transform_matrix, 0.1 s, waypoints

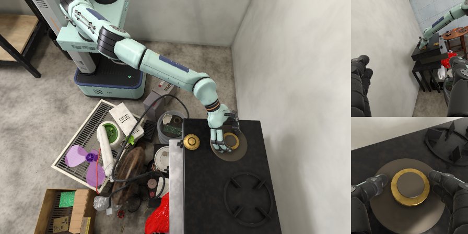R 801 -770 738, 57 -51 -64, -59 -80 11, 87, tips 0 -55 177, 15 47 178, -15 61 179. L 557 37 1011, 39 -92 -7, -86 -34 -38, 152, tips 0 92 177, 15 -91 178, -15 -91 178. Camera 533 -1012 1481, 2 41 -91, 100 5 5
right matrix: 0.572 -0.590 0.569 0.801 -0.315 -0.799 -0.511 -0.770 0.757 0.113 -0.644 0.738; gripper: 0.087; thumb: 0.000 -0.055 0.177; index: 0.015 0.047 0.178; middle: -0.015 0.061 0.179
left matrix: -0.328 -0.860 0.391 0.557 -0.210 -0.338 -0.918 0.037 0.921 -0.383 -0.070 1.011; gripper: 0.152; thumb: 0.000 0.092 0.177; index: 0.015 -0.091 0.178; middle: -0.015 -0.091 0.178

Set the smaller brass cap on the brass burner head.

right gripper: 0.096; thumb: 0.000 -0.058 0.177; index: 0.015 0.057 0.178; middle: -0.015 0.065 0.179
